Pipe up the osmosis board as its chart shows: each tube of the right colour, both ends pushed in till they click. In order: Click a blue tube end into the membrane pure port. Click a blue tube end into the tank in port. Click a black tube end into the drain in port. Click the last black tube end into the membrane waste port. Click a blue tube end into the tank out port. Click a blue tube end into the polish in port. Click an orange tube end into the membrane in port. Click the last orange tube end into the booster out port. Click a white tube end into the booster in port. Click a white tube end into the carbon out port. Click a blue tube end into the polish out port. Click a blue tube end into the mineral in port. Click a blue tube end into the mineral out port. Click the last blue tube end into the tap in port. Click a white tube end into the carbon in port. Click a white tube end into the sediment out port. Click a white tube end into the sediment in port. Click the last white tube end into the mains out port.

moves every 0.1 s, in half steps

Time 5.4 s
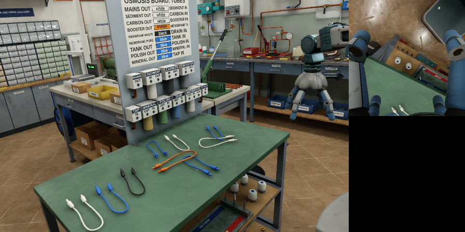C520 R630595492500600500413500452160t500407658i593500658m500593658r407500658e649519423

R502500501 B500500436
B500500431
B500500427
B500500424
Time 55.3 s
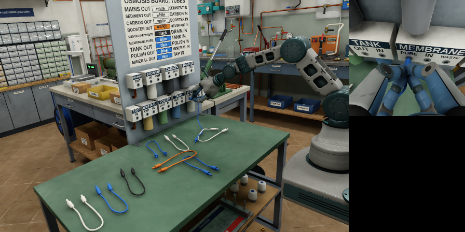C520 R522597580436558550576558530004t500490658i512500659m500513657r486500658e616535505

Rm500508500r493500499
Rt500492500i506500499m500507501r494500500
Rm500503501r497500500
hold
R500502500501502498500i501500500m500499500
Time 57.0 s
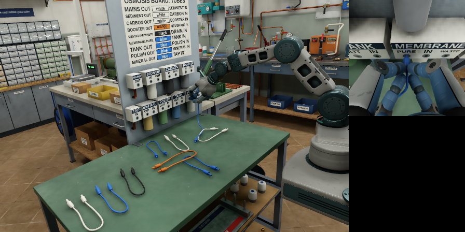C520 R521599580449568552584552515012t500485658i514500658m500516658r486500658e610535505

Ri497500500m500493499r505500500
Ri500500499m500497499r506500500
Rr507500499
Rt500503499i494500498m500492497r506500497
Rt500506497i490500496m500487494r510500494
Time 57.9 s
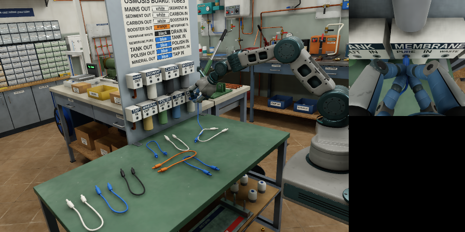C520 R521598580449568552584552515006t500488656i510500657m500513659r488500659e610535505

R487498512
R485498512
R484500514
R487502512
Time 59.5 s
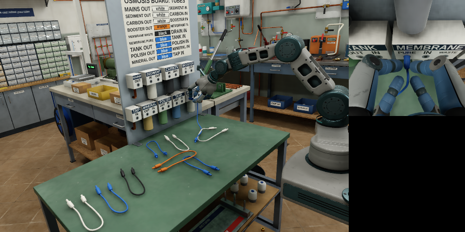C520 R522596579448568552584552515032t500474657i524500657m500525658r475500657e612533503

R534466464498484493500m500507499r492500500e549482477
R533474457496468488500i503500500m500502500
R534488446494454481500
R536504434494442476500
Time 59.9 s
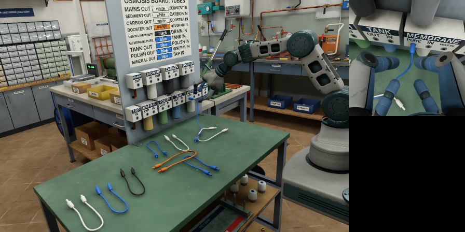C520 R529590569445573540583546531045t500468657i531500657m500532657r467500657e621529500

R531514431494436475500r501500500
R529520432494434475500
R523524436495432477500
R515528442497432480500
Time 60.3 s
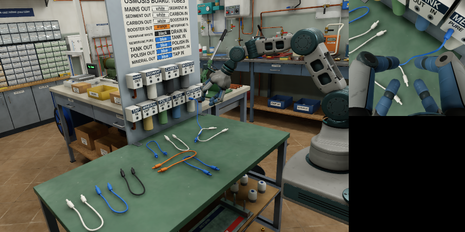C520 R535594554446583513567533566044t500468657i532500657m500532657r468500657e625528502

R509528446498430482500
R503528450499430485500
R499526455500430487500e460528547
R494526457502430488500e451534546
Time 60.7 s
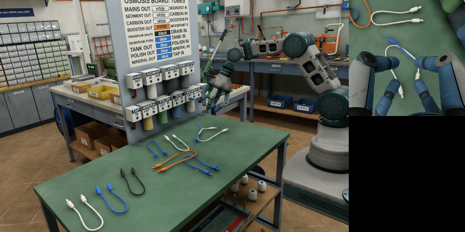C520 R537600543456589489531527591044t500468657i532500657m500532657r468500657e620532509

R490526462503428491500
R482526466505428493500
R475526470506430496500
R467526473505432498500
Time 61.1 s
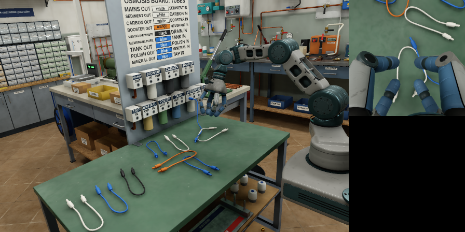C520 R534605535470592474483522596044t500468657i532500657m500532657r468500657e608538517

R452530479503444497500
R440532485501460496500
R434532493498480495500
R441530504496498494500
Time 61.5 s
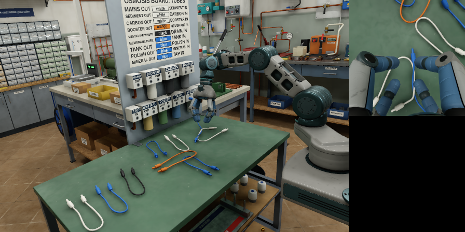C520 R523611532482593467456522587044t500468657i532500657m500532657r468500657e589544523

R457530508494506494500
R476524506494506494500
R490514505495504496500
hold
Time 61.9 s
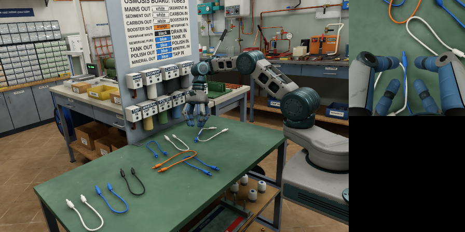C520 R517616533484592463459528587044t500468657i532500657m500532657r468500657e579547525

R501500503500502500500
R502498501
hold
R501502498t500504500i495500500m500495500r504500500
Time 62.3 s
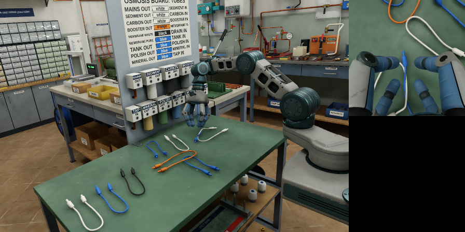C520 R517616533484592463460528587044t500468657i532500657m500532657r468500657e579547525

R501516496492496504500e498504506
R505534493485492505500t500504500i495500500r504500500e491512514
R503546492483492507500t500501500i498500500e489520517
R502548494485492507500t500504499i494500498m500494498r506500498e489528519
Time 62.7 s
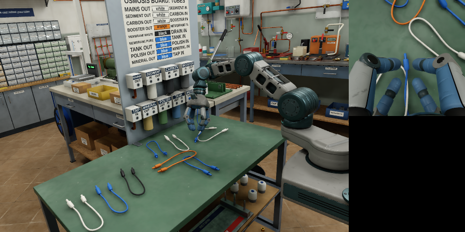C520 R517622532483588455456534583036t500473657i527500657m500527657r472500657e578550527

R503546497490496505500t500501500i498500499m500498499r502500499e495524515
R501540498t500504499i493500498m500493498r506500498
R502526501t500503501i497500501m500498501r502500501
R501512503
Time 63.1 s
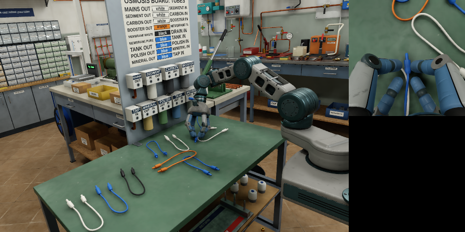C520 R518630531482585451453537580027t500476657i521500656m500522656r477500656e577553529

R501506504t500503501i498500502m500498502r501500502
R501504504t500505500i496500500m500498501r502500501
R501506504t500505500i495500500m500497501r502500501
R501506504t500505500i495500500m500497501r503500501
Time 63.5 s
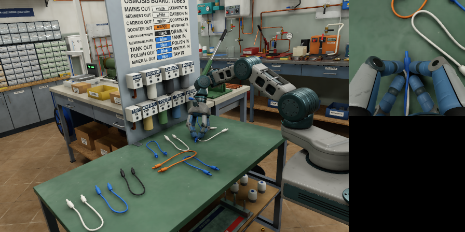C520 R518631532482585451453537580018t500481658i518500657m500518657r482500656e577554530

Rt500505500i495500500m500497501r502500501
R499504502t500505500i495500500m500497501r502500501
R499504502t500505500i495500500m500496501r503500501
Rt500505500i495500500m500496500r503500501
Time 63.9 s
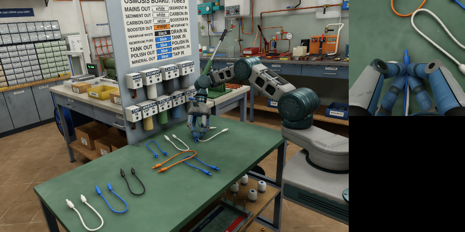C520 R518631533482585451453536581008t500487658i513500658m500514657r485500657e577554530

Rt500505500i495500500m500495500r504500501
R501504498t500506500i494500500m500500499r505500500
R504500495t500507499i493500499m500500499r500500499
R509494493t500508498i492500498r500500499
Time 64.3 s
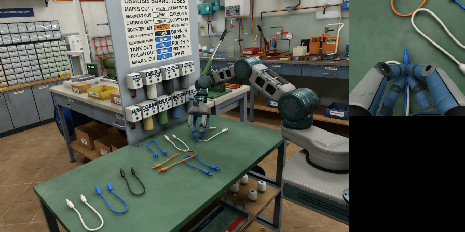C520 R518631533482585451453536581006t500490660i511500660m500514658r486500658e578554530

R514482490m500498499r502500499
R519474488t500508496i490500495m500492497r509500497
R522468487t500510494i486500492m500488495r513500495
R523468485t500511494i485500491m500487494r513500494
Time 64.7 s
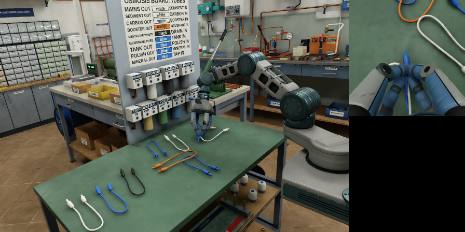C520 R522626530482585451454536581004t500491660i510500660m500514658r486500658e582548528

R519472488t500512493i484500491m500487493r514500493
R516480491i483500491m500486493r515500493
R508488495t500513493i482500490m500485492r516500492
R503496497
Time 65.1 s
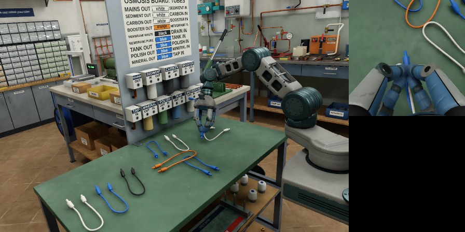C520 R525621528482585451453536581003t500491659i510500659m500513658r487500658e585544526

Ri481500489m500485492r516500491
hold
hold
hold
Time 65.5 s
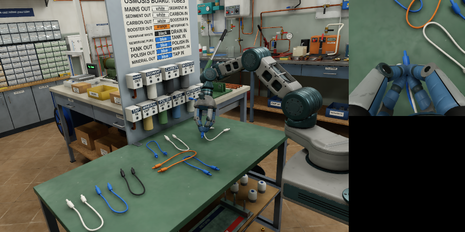C520 R525621528482585451453537581002t500491659i510500659m500513658r487500658e585544526

hold
hold
hold
hold
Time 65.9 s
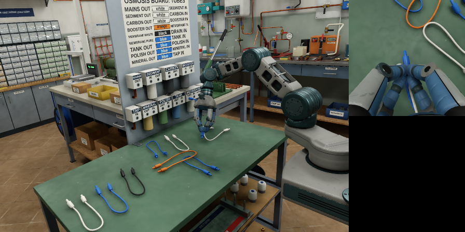C520 R525621528482585451453537581002t500491659i510500659m500513658r487500658e585544526

hold
hold
hold
hold
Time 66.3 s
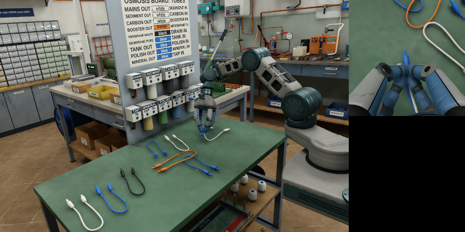C520 R525621528482585451453537580002t500491659i510500659m500513658r487500658e585544526

hold
hold
hold
hold
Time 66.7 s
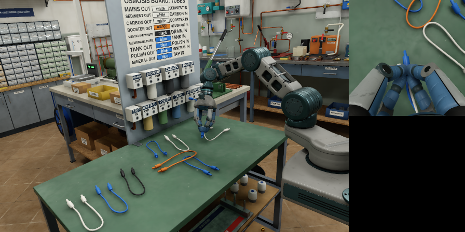C520 R525621528482585451453537580002t500491659i510500659m500513658r488500658e585544526

hold
hold
hold
hold
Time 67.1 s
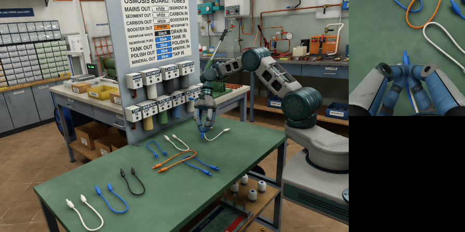C520 R525621528482585451453537580002t500491659i510500659m500513658r488500658e585544526

hold
hold
hold
hold
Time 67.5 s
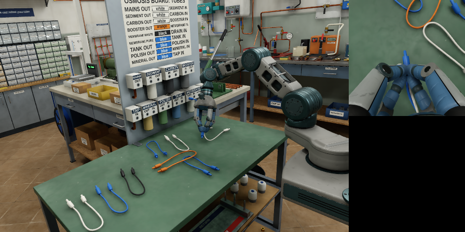C520 R525621528482585451453537580002t500491659i510500659m500513658r488500658e585544526

hold
hold
hold
hold
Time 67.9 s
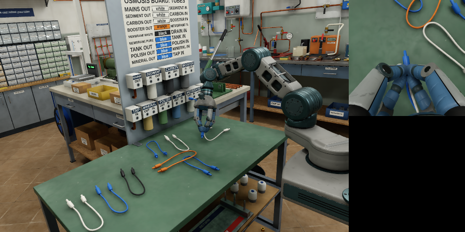C520 R525621528482585451453537580002t500491659i510500659m500513658r488500658e585544526

hold
hold
hold
hold
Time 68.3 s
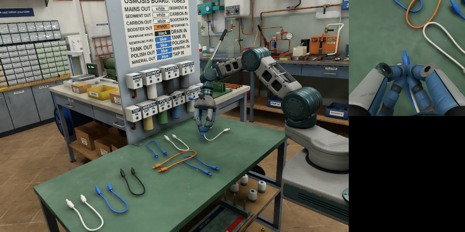C520 R525621528482585451453537580002t500491659i510500659m500513658r488500658e585544526

hold
hold
hold
hold
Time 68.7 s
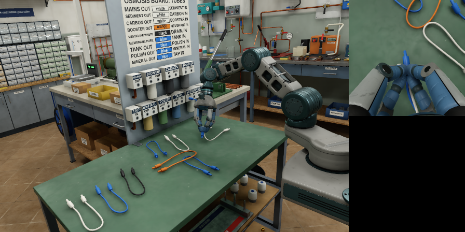C520 R525621528482585451453537580002t500491659i510500659m500513658r488500658e585544526

hold
hold
hold
hold
hold
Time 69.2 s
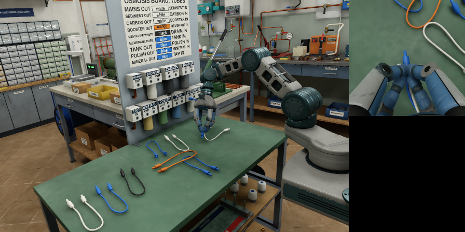C520 R525621528482585451453537580002t500491659i510500659m500513658r488500658e585544526

hold
hold
hold
hold
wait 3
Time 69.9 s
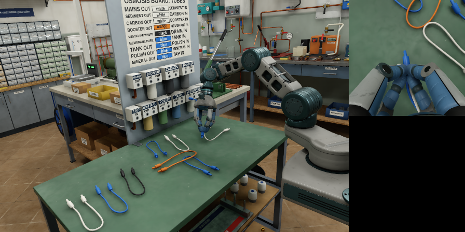C520 R525621528482585451453537580002t500491659i510500659m500513658r488500658e585544526

hold
hold
R513488498500506500500
R529474498500514500500
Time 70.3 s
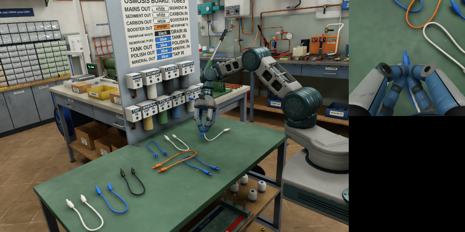C520 R526621528482585451455537581002t500491659i510500659m500513658r488500658e586543525

R539460497500520500500
R537454496500522500500
R532452494500520500500
R529450496500518500500
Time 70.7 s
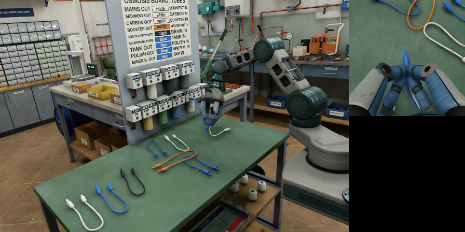C520 R533612527474585455467536587002t500491659i510500659m500513658r488500658e597534520

R527450497500516500500m500485492
R522454499500512500500e531482486
R511472498498506499500
R504490499t500510494i486500492m500489494r512500494
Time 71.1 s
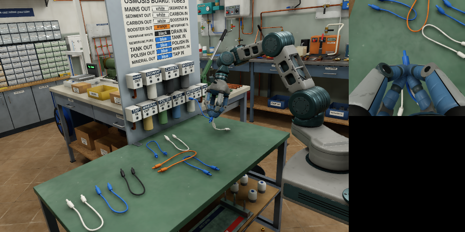C520 R538603527470585457475536590002t500491659i510500659m500513658r488500658e604530516

Rt500509495i487500493m500491495r510500495
R500500500500500500500t500508496i489500494m500493496r508500496
Rt500509496i488500494m500491496r510500496
Rt500510495i486500493m500489495r511500495
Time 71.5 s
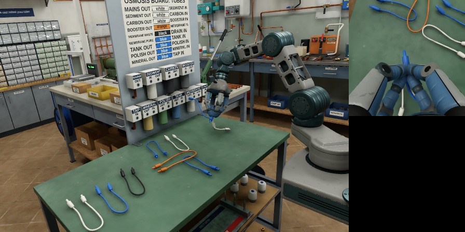C520 R538603527470585457476537590003t500491659i510500659m500513658r487500658e603530516

Rt500511495i485500492m500488494r513500494
Rt500512494i483500491m500487493r514500493
R496506499500498500500t500513493i482500490m500485492r515500492
R484524496500492500500i481500489r516500491
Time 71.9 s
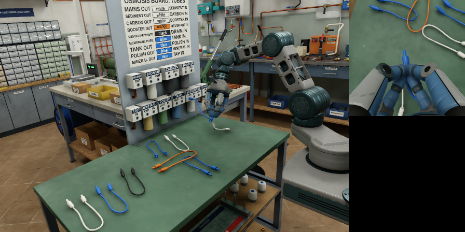C520 R537603527470585457475537590002t500491659i510500659m500513658r487500658e603530516

R471542492500488500500
R465552492497484501500t500512494i483500491m500487493r514500493
R465554492499482502500t500509495i488500493m500491495r510500495
R466556494500482500500t500510495i486500493m500490495r511500495
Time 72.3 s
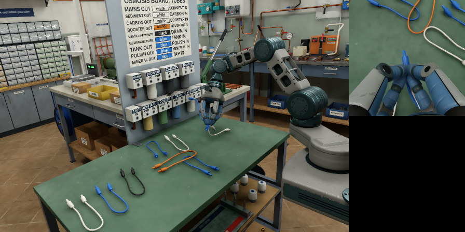C520 R531613525475585453465538586003t500491659i510500659m500513658r487500658e595535520

R466556494500482500500t500511494i485500491m500488493r513500493
R466556494499482502500t500512494i483500491m500487493r514500493
R469556493499484502500t500513493i482500490m500485492r515500492
R477554494500490500500i481500489r516500491
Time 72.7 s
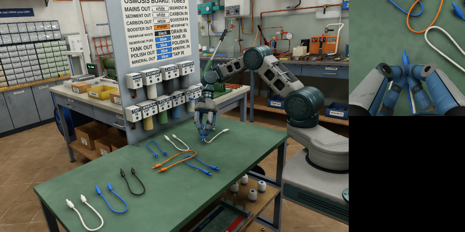C520 R524625524481584449454538580002t500491659i510500659m500513658r487500658e585544524

R483546494500496500500i482500490r515500492
R491526497t500504496i491500494m500493495r507500495
R498508499t500490499i507500497m500506498r494500498
Rt500485499i516500498m500514499r486500499
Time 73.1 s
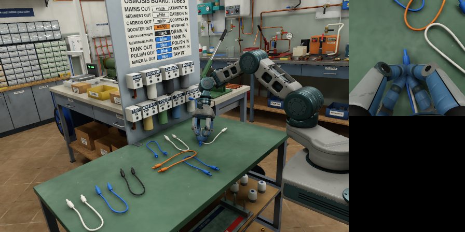C520 R522631523482584449452538579005t500489658i511500658m500514657r487500657e582547525

Ri516500499m500515500r485500500e495490496
Rt500489500m500515502r484500502e490484492
Rm500514503r485500503e486482491
R500498500t500492499i507500500m500519503r480500503
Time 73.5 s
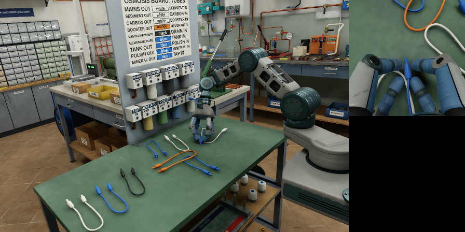C520 R522631523482584449452538579029t500474658i526500657m500522654r479500654e581544524

R502488501t500494500m500520504r479500504
R504470508t500496500m500519504r480500504
R506450519m500514503r486500503
R509438529m500500501r501500501
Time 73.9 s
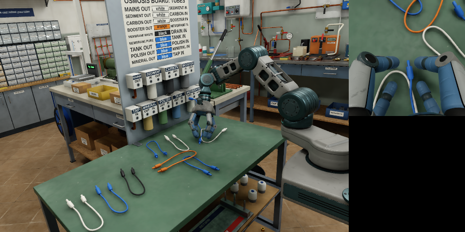C520 R522625525482584449452538579054t500468658i532500657m500541658r458500658e581542523

R515442540m500492499r508500499
R518462534500500500500m500490499r510500499
R511484517
R506496502
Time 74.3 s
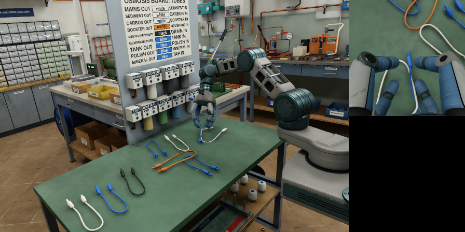C520 R525616531481584450453537580046t500468658i532500657m500534658r466500658e581545527

Rr502500500
R500502500
hold
R500492500504498499500t500497500i503500500m500502500r498500500
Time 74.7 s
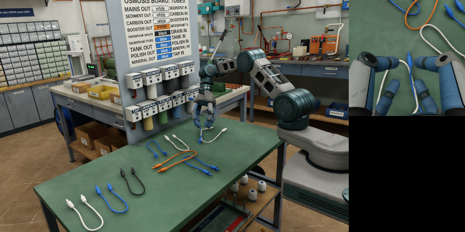C520 R525616531482584449452538580045t500468658i532500657m500532658r468500658e580546527

R498478499516494497500
R499472496526488492500
R503474491533482486500
R506482489535478479500e502456437
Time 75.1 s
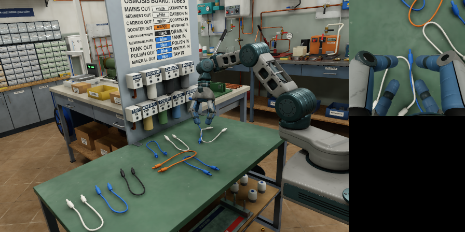C520 R525612530490592462447527581050t500465658i535500657m500534658r466500658e582537519

R509490488534472472500
R509496482526470465500
R509504480516472457500
R507512481504482459500
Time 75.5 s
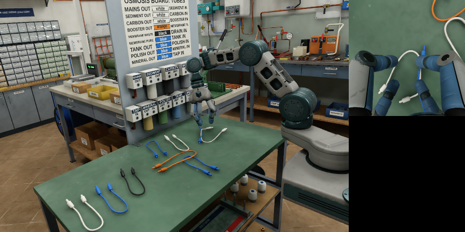C520 R528611528519596480438528574050t500465658i535500657m500534658r466500658e576536511

R505516485497492467500
R508516490492502476500
R506514494490508486500
R503512492490510492500
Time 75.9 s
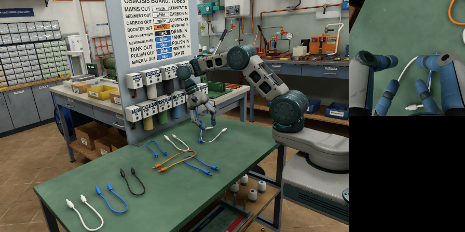C520 R530615525536590475444542571050t500465658i535500657m500534658r466500658e564538507

R505510493491510495500
R504510495492510497500
R501508496494510498500
R499506497496510499500
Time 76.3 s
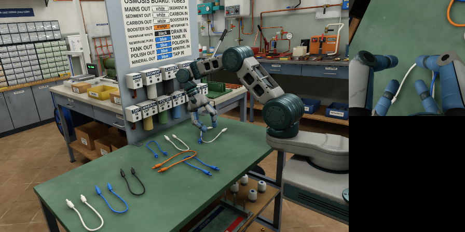C520 R531617524535587466451548572050t500465658i535500657m500534658r466500658e559539502

R499506497496510501500
R500508500496512501500
R501510498496514501500
R499514497495516502500
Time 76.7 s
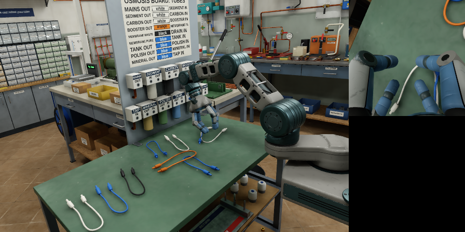C520 R532619523531586459457551574050t500465658i535500657m500534658r466500658e554545494

R499520497494520506500
R499532496496520505500
R501546498497512503500
R503542491500506500500
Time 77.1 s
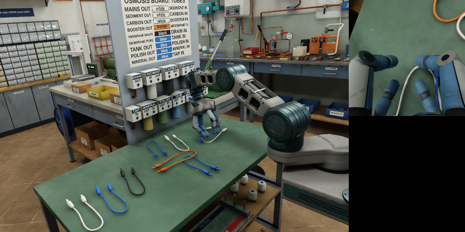C520 R532625522522585452465553577050t500465658i535500657m500534658r466500658e551556492

R504522476
R507504462
R509500458500498500500
R508502460
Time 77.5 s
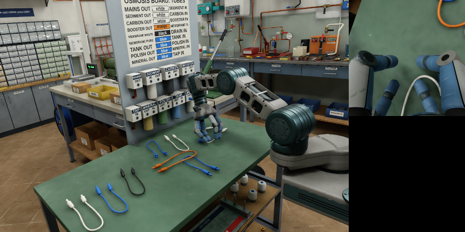C520 R534628516521585452465552578049t500465658i535500657m500534657r466500658e552557486

R509502458m500502500
R509500458
R507500458
R509502458
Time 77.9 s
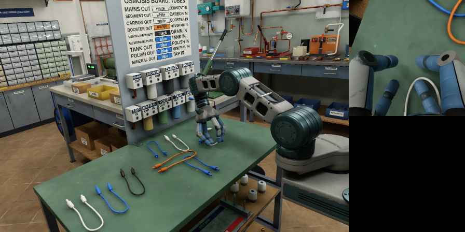C520 R535628507521585452465552578050t500465658i535500657m500534657r466500658e553556478

R509502458
R509502458m500502501
R509502458
R509502458
